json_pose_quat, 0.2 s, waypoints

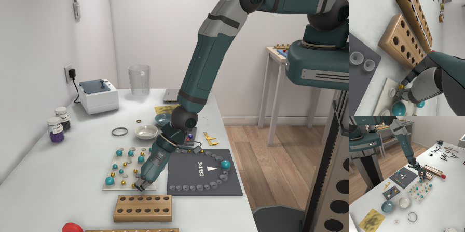R 498 461 21, 50 -14 -86, 7 99 -12, 2, tips 15 34 125, 16 59 126, 6 44 74. Camera 172 1036 570, 33 -83 -44, -93 -36 -1
{"arm": {"position": [0.498, 0.461, 0.021], "rotation": [0.259, 0.020, 0.963, -0.066], "gripper": 0.002, "thumb": [0.015, 0.034, 0.125], "index": [0.016, 0.059, 0.126], "middle": [0.006, 0.044, 0.074]}}

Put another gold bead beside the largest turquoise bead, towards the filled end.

{"arm": {"position": [0.498, 0.461, 0.020], "rotation": [0.260, 0.025, 0.963, -0.066], "gripper": 0.000, "thumb": [0.016, 0.039, 0.123], "index": [0.017, 0.054, 0.124], "middle": [0.006, 0.044, 0.071]}}
